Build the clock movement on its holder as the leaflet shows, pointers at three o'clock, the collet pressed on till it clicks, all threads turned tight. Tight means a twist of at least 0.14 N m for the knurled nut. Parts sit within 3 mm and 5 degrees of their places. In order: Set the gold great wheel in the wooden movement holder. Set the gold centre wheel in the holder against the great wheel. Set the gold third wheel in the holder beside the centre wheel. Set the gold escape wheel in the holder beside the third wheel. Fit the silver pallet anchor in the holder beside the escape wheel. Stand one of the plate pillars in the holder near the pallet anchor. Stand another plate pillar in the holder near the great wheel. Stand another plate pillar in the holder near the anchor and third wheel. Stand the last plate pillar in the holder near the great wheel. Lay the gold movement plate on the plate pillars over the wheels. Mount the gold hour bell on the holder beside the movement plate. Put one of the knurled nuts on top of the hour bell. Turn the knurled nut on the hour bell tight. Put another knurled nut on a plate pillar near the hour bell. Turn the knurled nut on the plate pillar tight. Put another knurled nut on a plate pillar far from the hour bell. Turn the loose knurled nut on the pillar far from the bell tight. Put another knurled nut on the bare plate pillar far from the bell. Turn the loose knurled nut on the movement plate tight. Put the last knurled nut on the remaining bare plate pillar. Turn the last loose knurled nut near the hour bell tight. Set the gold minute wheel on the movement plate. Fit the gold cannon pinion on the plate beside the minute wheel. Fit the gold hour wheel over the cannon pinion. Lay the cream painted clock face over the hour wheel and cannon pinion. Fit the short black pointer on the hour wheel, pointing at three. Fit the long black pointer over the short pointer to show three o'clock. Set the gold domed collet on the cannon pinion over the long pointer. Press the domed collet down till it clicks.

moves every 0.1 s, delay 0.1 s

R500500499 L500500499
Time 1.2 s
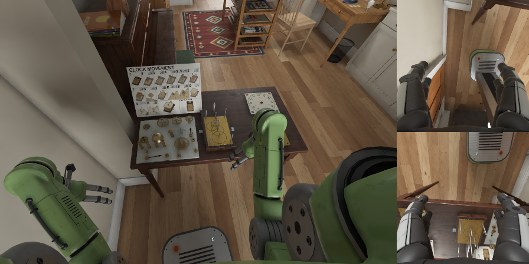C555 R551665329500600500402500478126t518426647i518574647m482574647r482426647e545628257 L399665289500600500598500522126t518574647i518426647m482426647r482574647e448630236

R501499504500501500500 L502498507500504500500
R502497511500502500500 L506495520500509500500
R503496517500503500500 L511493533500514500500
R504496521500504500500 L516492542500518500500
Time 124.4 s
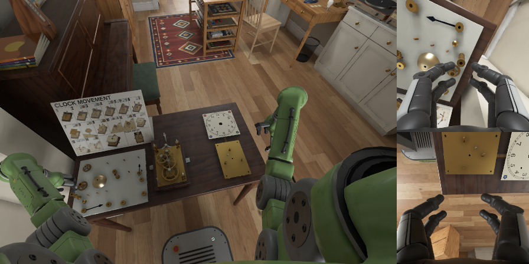C555 R575663353500600500478500598069t518457647i518542647m482542647r482458646e553624282 L355693306500600500416500445029t518522647i518478646m482478646r482522646e416623259

L501500500
L502506501
L503512502
L503515501
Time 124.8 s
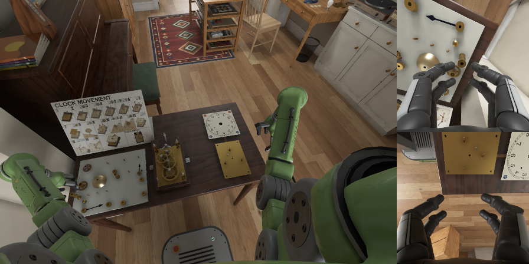C555 R575663353500600500478500598069t518457647i518542647m482542647r482458646e553624282 L356695307500600500416500445029t518522647i518478646m482478646r482522646e416623259

L502514500
L500507499
L500501499
hold
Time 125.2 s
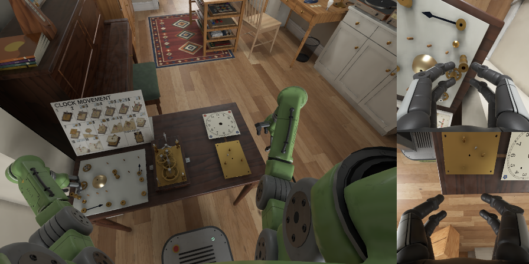C555 R575663353500600500478500598069t518457647i518542647m482542647r482458646e553624282 L356699307500600500416500445029t518522647i518478646m482478646r482522646e416624260

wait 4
L501499500
hold
hold
hold
L500500498
hold
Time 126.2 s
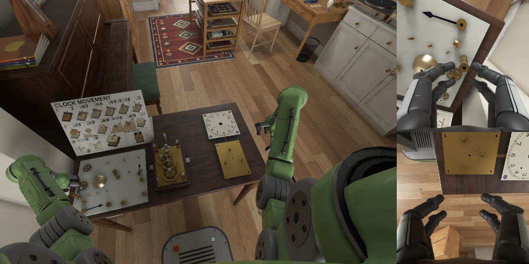C555 R575663353500600500478500598069t518457647i518542647m482542647r482458646e553624282 L356699307500600500416500445029t518522647i518478646m482478646r482522646e416624260

hold
L500499499
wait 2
Lt500497500i500502500m500502500r500498500
Lt500495500i500504500m500504500r500496500
Lt500495500i500504500
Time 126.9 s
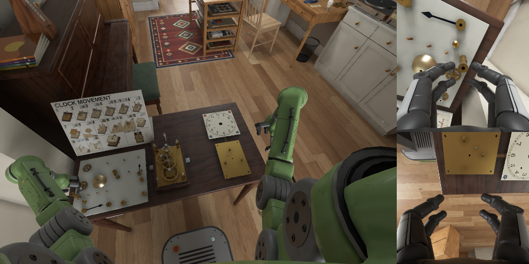C555 R575663353500600500478500598069t518457647i518542647m482542647r482458646e553624282 L356700307500600500416500445028t518521647i518478646m482478646r482522646e416624260

Lt500495500i500504500m500504500r500496500
Lt500495500i500504500m500504500r500496500
Lt500495500i500504500m500504500r500496500
Lt500495500i500504500m500504500r500496500
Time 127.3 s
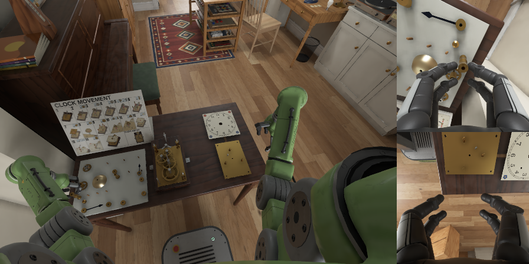C555 R575663353500600500478500598069t518457647i518542647m482542647r482458646e553624282 L356700307500600500416500445016t518515647i518483646m482483646r482517646e416624260

Lt500495500i500504500m500504500r500496500
Lt500501500i500499500m500504500r500496500
Lm500504500r500496500
Lt500501499m500504500r500496500
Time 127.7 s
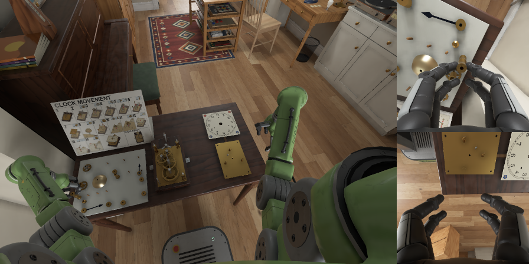C555 R575663353500600500478500598069t518457647i518542647m482542647r482458646e553624282 L356700307500600500416500445012t518512647i518484647m482488646r482512646e416624260

Lm500504500r500496500
Lm500504500r500496500
Lm500505500r500496500
Lt500495498i500507497m500506497r500494497
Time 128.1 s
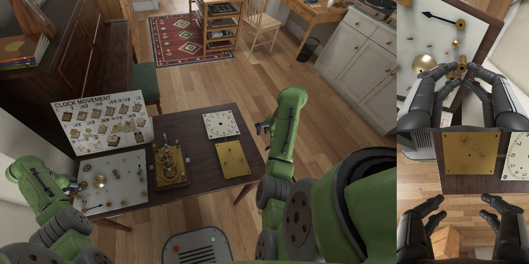C555 R575663353500600500478500598069t518457647i518542647m482542647r482458646e553624282 L356700307500600500416500445014t518513646i518483647m482492646r482508646e416624260

Lt500498500i500502500m500502500r500498500
Lt501500500m500502499r500498499
Lt500495498i500508497m500509496r500491496
Lt500490495i500516493m500517491r500483491
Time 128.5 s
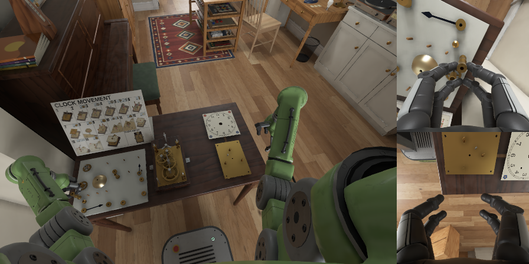C555 R575663353500600500478500598069t518457647i518542647m482542647r482458646e553624282 L356700307500600500416500445012t518512646i518484647m482493647r482507647e416624260

Lt500487494i500519491m500520489r500480489
L500497499i500517493r500481490
L500489499i500517493m500519490
L501481499
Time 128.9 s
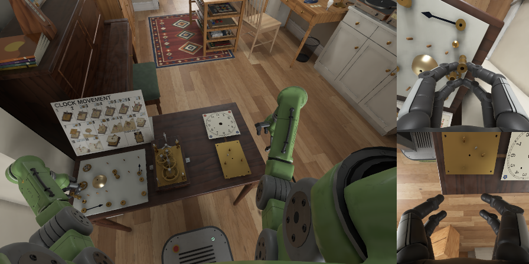C555 R575663353500600500478500598069t518457647i518542647m482542647r482458646e553624282 L356699307500600500416500445009t519511646i518486645m482495646r482505646e416624260

L501475499
L504474500
L516479505
L531487511
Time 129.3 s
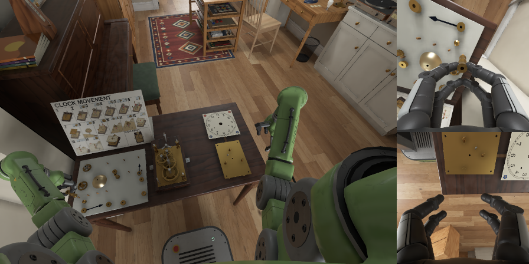C555 R575663353500600500478500598069t518457647i518542647m482542647r482458646e553624282 L356690307499600500416500445009t519511646i518486646m482495646r482505646e417622259

L543490515
L549489516
L552488516
L553488515
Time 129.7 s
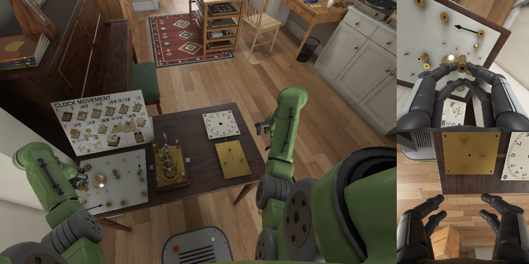C555 R575663353500600500478500598069t518457647i518542647m482542647r482458646e553624282 L373685313499600500416499445009t519511646i518486646m482495646r482505646e427622257

L553489512e521499493
L553489511e520500492
L554488509
L554488508
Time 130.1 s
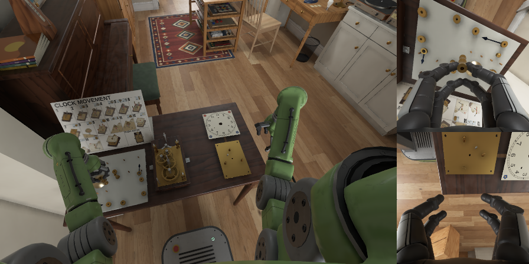C555 R575663353500600500478500598069t518457647i518542647m482542647r482458646e553624282 L395680319499600500416499445009t519511646i518486646m482495646r482505646e437622253

L555489506
L555488504
L555488502
L554489501e509496494
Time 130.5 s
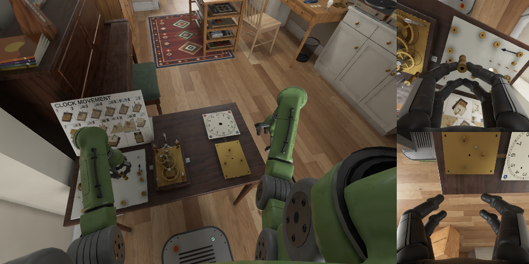C555 R575664353500600500478500598069t518457647i518542647m482542647r482458646e553624282 L419675322499600500416499445009t519511646i518486646m482495646r482505646e443619249

L554489499e508499495
L552489498e507501497
Re500499501 L544491497e505503499
L533494497
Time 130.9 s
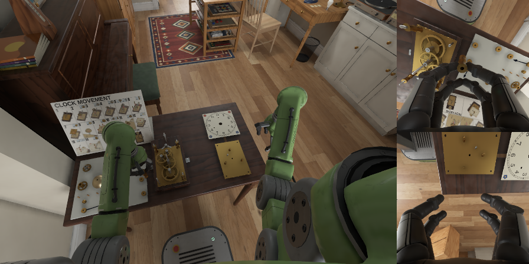C555 R574663353500600500478500598069t518457647i518542647m482542647r482458646e553624283 L441670322498600500416499445009t519511646i518486646m482495646r482505646e447618246

L518503498
L506511498
L500509499
hold
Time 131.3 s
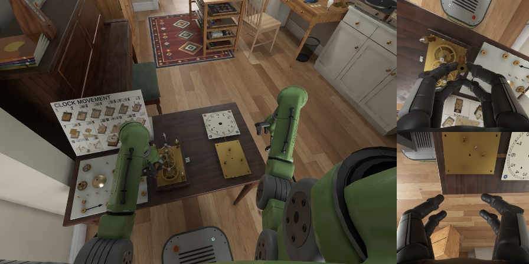C555 R574663353500600500478500598069t518457647i518542647m482542647r482458646e552623282 L451671321499600500416499445009t519511646i518486646m482495646r482505646e448619245

L499500499
Li501517493
Li501517493
Li501517493
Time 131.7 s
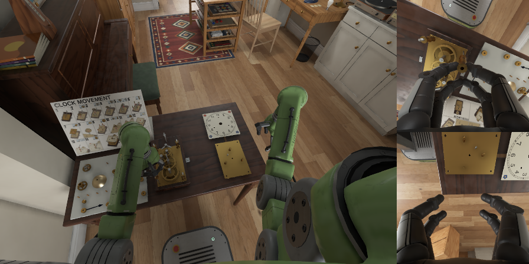C555 R574663353500600500478500598069t518457647i518542647m482542647r482458646e553623282 L451672322500600500416500445009t519511646i518486646m482495646r482505646e448619245

Li501517493
Li502517493
L499499498i502517493
Li502517493
Li502517493
L500500499i502517493
L499500499i502517493
L498499498501500499500i502517493
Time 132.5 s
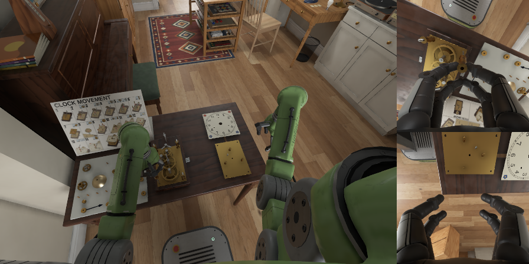C555 R574663353500600500478500598069t518457647i518542647m482542647r482458646e553623282 L450672321500600500416500445009t519511646i518486646m482495646r482505646e448619245

L497500498i502517493
L498503498i502517493
L499505499i502517493
L500504499i502517493
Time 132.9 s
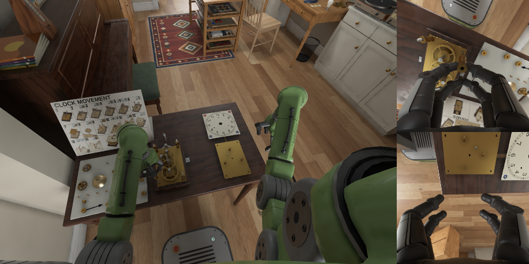C555 R574663353500600500478500598069t518457647i518542647m482542647r482458646e553623282 L450672321500600501416501445009t519511646i518486646m482495646r482505646e448620244

L500503499i502517493
L500503499i502517493
Li502517493
Li502517493
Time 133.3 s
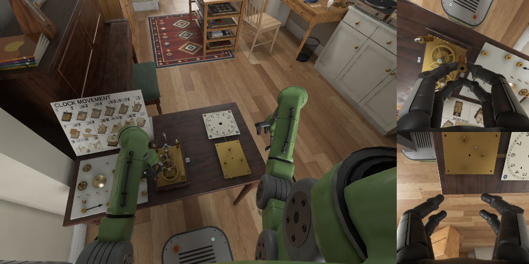C555 R574663353500600500478500598069t518457647i518542647m482542647r482458646e553623282 L450674321500600501416501445009t519511646i518486646m482495646r482505646e448621244

Li502517493
Li502517493
Li502517493
L500501499i502517493
L500504499i502517493
L499508499i502517493
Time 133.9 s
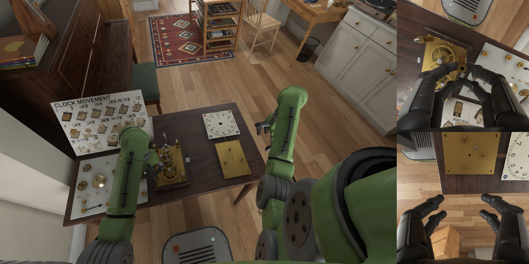C555 R574663353500600500478500598069t518457647i518542647m482542647r482458646e553623282 L450675321500600501416501445009t519511646i518486646m482495646r482505646e448621244

L499513499t499488495i502517493
L499517499i503517493
L500519499i503517493
L500519499i503517492
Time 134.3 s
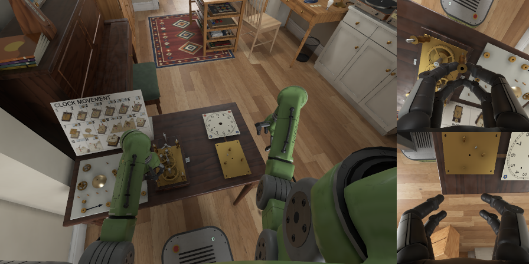C555 R574663353500600500478500598069t518457647i518542647m482542647r482458646e553623282 L450681321500600500416501445009t518511646i518486646m482495646r482505646e448623244

L500518499i503517492
L499518498i502517493
L500518499i502517493
L500515499i502517493
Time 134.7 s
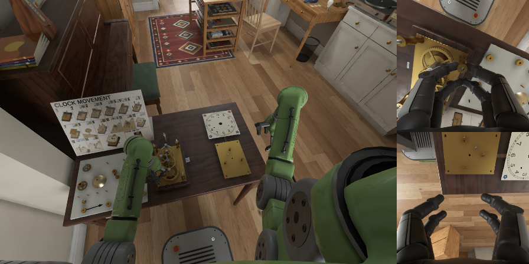C555 R574663353500600500478500598069t518457647i518542647m482542647r482458646e553623283 L450690321500600500416501445009t518511646i518486646m482495646r482505646e448626244

L500509499i502517493
L499504499i502517493
Li502517493
Li502517493
Lt501488494i502517493
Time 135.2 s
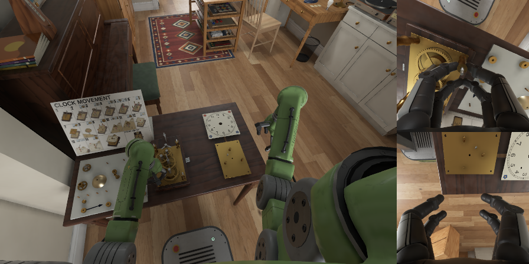C555 R574663353500600500478500598069t518457647i518542647m482542647r482458646e553623283 L450693321500600501416501445009t518511646i518486646m482495646r482505646e448627244

Li502517493
R499501499500500501500 L500500499t500494498i501509497m500510496r500490496
R498505500500500503500 L500499499t499500500i500501500m500501500r500499500
R497509500499500504500 Lt499501500i500499500m500499500r500501500
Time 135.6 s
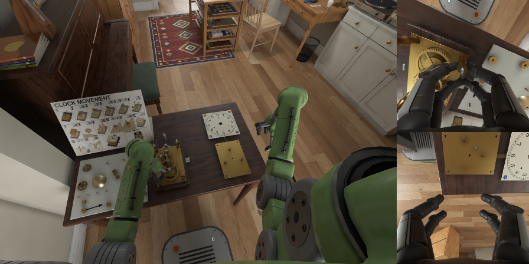C555 R574664353499600500478500598069t518457647i518542647m482542647r482458646e553623283 L450693321500600501416501445009t518511646i518486646m482494646r482506646e448627244

R497510500499500504500e501498501 Lt500501500i500499500m500499500r500501500
R497509500499500504500 Lt500502499i500498499m500498499r500502499
R497508500500500504500 Lt500503499i500498499m500498499r500502499
R497510500500501504500 L500494499t500509500i500491500m500487500r500512500
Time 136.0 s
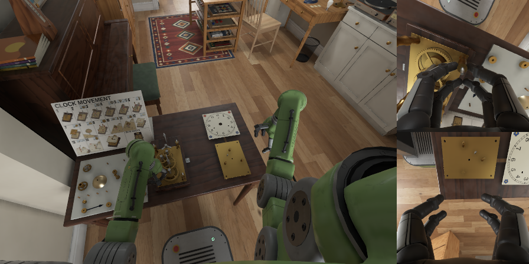C555 R573669353492600498478500598069t518457647i518542647m482542647r482458646e553624283 L450694321500600501416501445014t518513646i518484646m482492646r482508646e448628244

R497511500499501504500 L500483499t501514501i500486501m500482501r500518501
R497512500499500505500 L500475499t501517501i500482501m500479501r500521501
R496514500499500506500 L499472499t501517500i500481500m500480500r500520500
R496514500499500506500 L504470501499498500500t500516500i500482500m500481500r500519500
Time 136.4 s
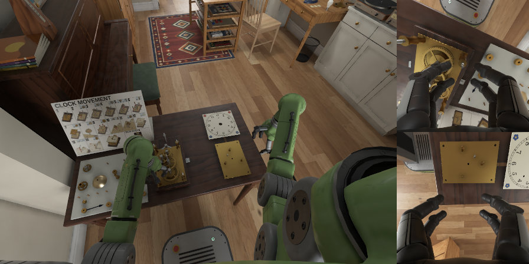C555 R572674354485599496479500598069t518457647i518542647m482542647r482458646e555625284 L450686321500600501416501445047t518530647i518468646m482473647r482527647e448626243

R496515500499500506500 L513469505497494499500t500510500i500489500
R496515501500501506500 L524474510495489497500i500496500r500507500e503486524
R496515501499501507500 L534484514494484495500t500501500i500501500
R495515501499500507500 L540494516493481493500i500502500
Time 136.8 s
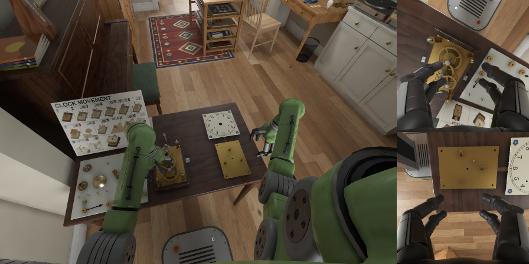C555 R569681355476597495480500598069t518457647i518542647m482542647r482458646e556626286 L457675324503600497424500435072t518543646i518455646m482458647r482542647e449620248

R495514501499500506500 L544502517494480491500
R495514500499501506500 L545505517495479491500
R496514500499500506500 L545506517495478491500
R496515500500500506500 L546508516495478491500
